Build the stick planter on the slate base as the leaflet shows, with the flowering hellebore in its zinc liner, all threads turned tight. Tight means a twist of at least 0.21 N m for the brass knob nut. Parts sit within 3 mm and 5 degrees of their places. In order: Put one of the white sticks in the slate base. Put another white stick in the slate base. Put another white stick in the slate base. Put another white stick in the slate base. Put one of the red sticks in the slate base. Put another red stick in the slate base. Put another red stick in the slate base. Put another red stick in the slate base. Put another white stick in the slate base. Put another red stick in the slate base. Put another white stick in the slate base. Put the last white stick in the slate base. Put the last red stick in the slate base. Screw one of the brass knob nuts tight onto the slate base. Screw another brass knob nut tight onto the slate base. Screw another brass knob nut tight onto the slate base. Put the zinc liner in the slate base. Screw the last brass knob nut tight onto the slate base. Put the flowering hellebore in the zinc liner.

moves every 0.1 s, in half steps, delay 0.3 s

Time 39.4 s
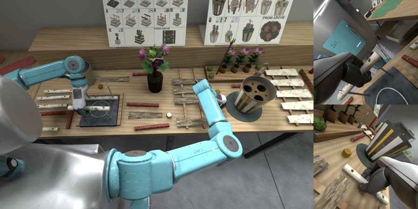C559 R577695363504600500600496503016t515529624i521559626m504561626e553637289 L417669341506600496495504600000t516459622i521447624m504444624e354622337

Lt499500502m500503501
Lt500504500i500494500m500495500
Lt500511500i500488500m500488500
Lt500515499i500485500m500485500
Lt500510500i500490500
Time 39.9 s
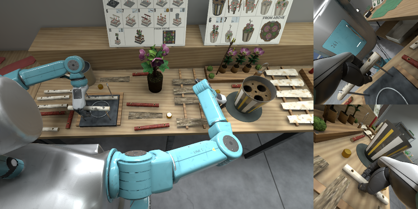C559 R577695363504600500600496503016t515529624i521559626m504561626e553637289 L417669341506600496495504600000t515461625i521447626m504447626e354622338

hold
Lm500499500
hold
hold
hold
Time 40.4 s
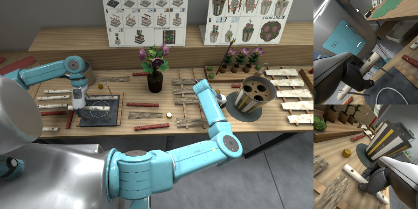C559 R577695363504600500600496503016t515529624i521559626m504561626e553637289 L417669341506600496495504600029t515475625i521431625m504431625e354622338

Rt502511497m500497498
hold
L500498500
L500494500
L496486501499500502500
L494480500501502504500
L492474499500502506500e501476503
L492472499498502506500
L491472501498500506500
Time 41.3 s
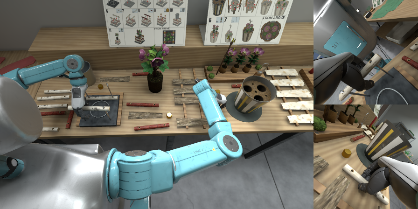C559 R577695363504600500600496503016t515529624i521559626m504561625e553637289 L416666341505600496496504600029t515475625i521431625m504431625e354620338

L493476502501500504500
L496486501
L498496499
hold
L500500500t500496500i500504500m500504500
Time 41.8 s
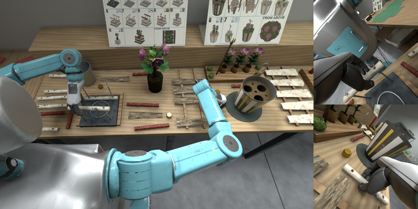C559 R577695363504600500600496503016t515529624i521559626m504561625e553637289 L414660341500600496496504600029t515475625i521431625m504431625e355616338

Lt500494500i500505500m500505500
Lt500494500i500505500m500505500
Lt500495500i500505500m500505500
Lt500500499i500505500m500505500
Li500505500m500505500
Lt500496499i500501499m500501499
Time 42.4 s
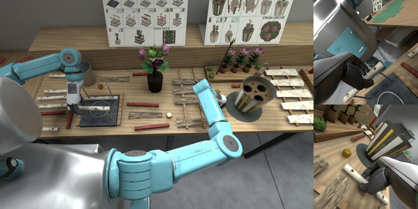C559 R577695363504600500600496503016t515529624i521559626m504561625e553637289 L414660341500600496496504600020t515471625i521436625m504436625e354616338

Lt501491499i500502499m500501499
Lt501486497i500504498
Lt501486497i500506498m500503499
Lt501488497
hold
